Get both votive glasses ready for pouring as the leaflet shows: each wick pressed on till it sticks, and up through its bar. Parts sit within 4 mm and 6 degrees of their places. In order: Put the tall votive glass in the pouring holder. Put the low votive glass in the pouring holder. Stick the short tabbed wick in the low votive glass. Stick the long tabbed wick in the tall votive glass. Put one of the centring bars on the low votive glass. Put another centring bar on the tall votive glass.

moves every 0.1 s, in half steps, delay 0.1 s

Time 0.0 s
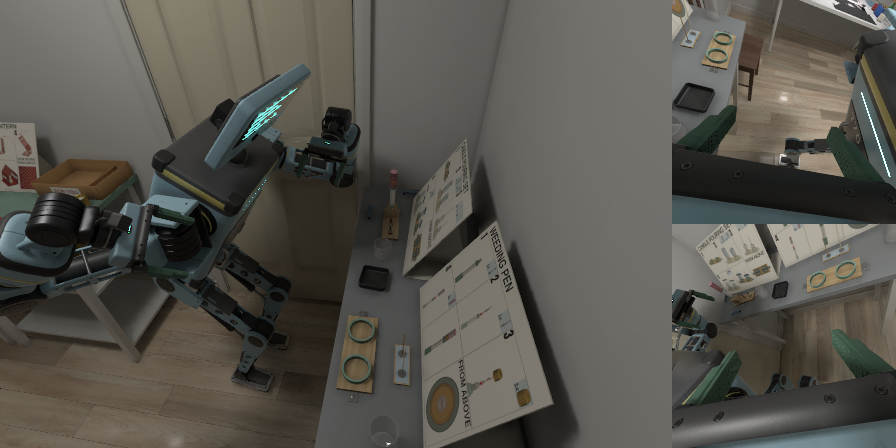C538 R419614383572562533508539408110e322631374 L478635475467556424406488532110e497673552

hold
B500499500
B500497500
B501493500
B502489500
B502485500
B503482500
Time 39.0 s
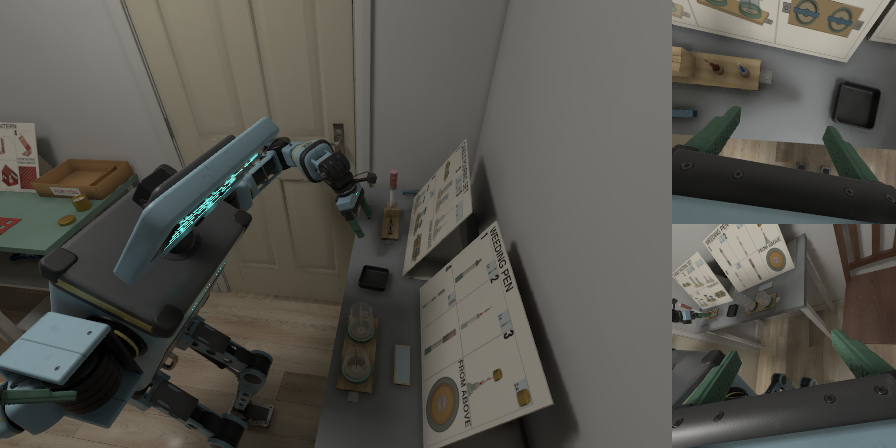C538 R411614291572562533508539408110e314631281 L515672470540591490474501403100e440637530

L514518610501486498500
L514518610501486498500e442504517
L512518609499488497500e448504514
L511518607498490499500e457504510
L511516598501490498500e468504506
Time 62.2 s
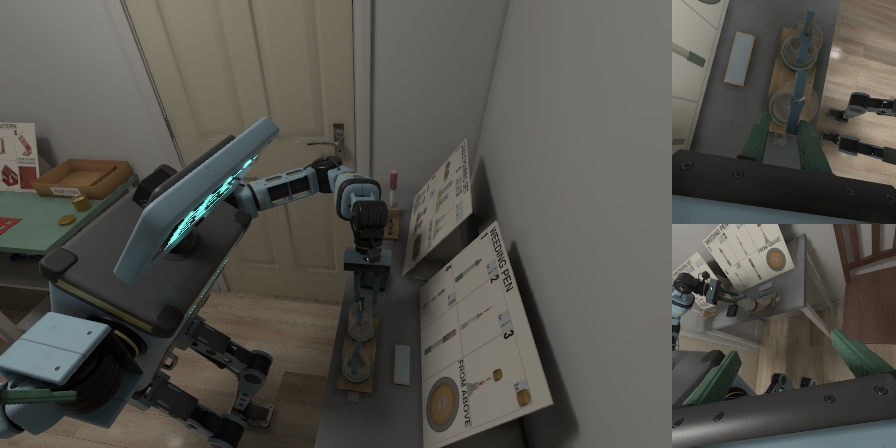C538 R411614291572562533508539408110e314631281 L509671389492588454401500516032e487636486

L497494501
L498482504
L499470506
L496452507
L492438512
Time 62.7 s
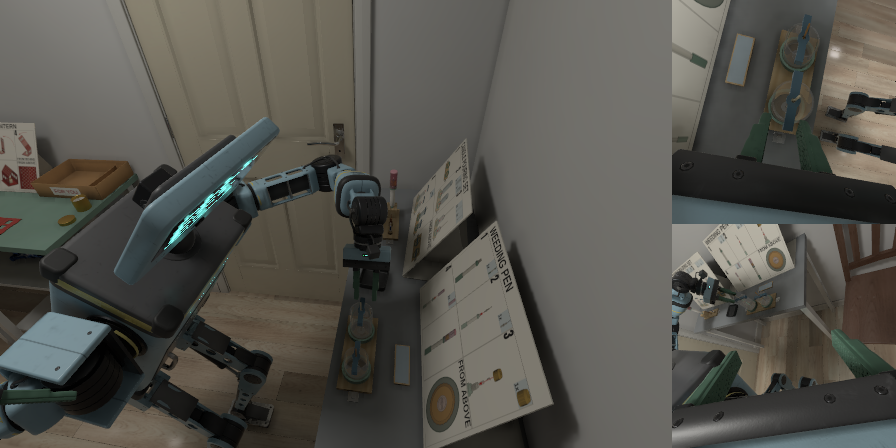C538 R411614291572562533508539408110e314631281 L509667390492588454401500516032e487633486

L478438518498490499500
L463448524498480499500
L455460527497472501500e474474543
L452470527497468501528e471474544
L451476526497468501500
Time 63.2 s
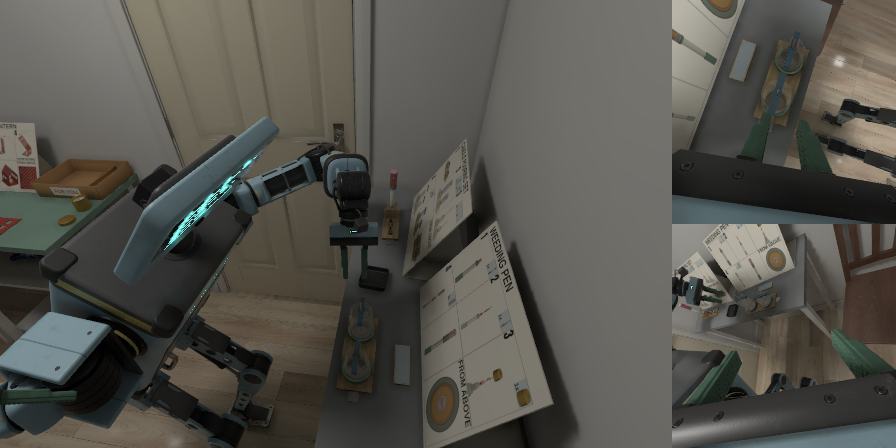C538 R411614291572562533508539408110e314631281 L501653395500588452400501500033e482626495

L452478525496470500500
L462484521497476501500
L474488516499484502500
L485494508
L495498502500498500500
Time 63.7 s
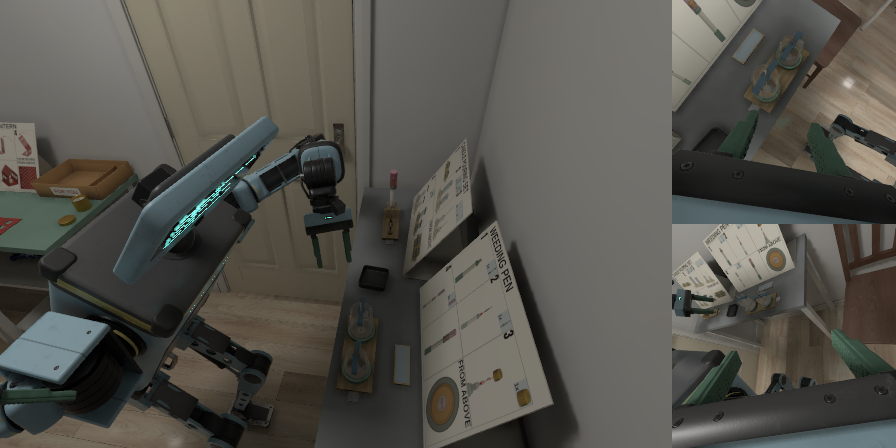C538 R411614291572562533508539408110e314631281 L490648401511587451402500478060e477623501

hold
hold
hold
hold
hold
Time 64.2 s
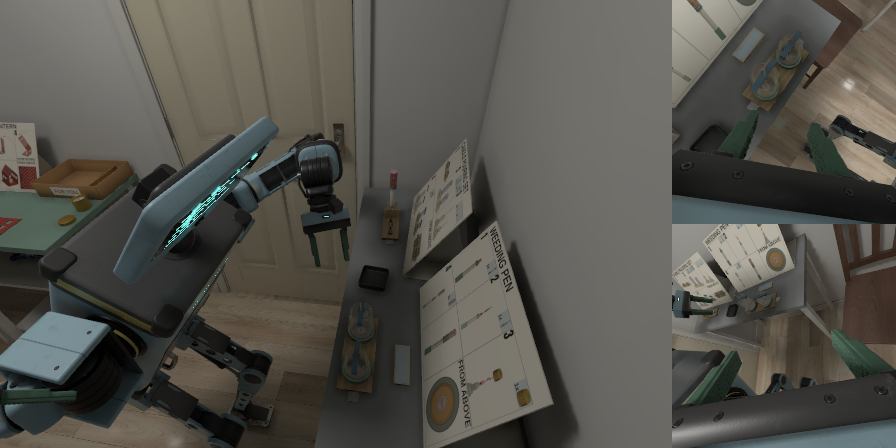C538 R411614291572562533508539408110e314631281 L490648401511587451402500478060e477623501

hold
hold
hold
hold
hold
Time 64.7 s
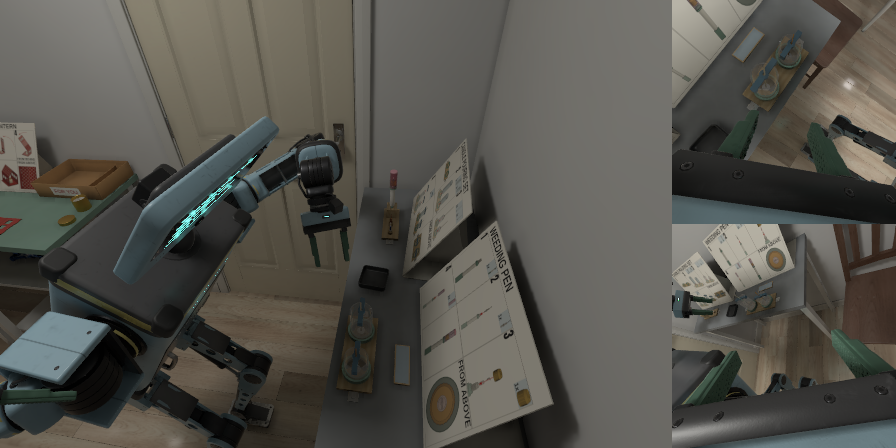C538 R411614291572562533508539408110e314631281 L490648401511587451402500478060e477623501

done
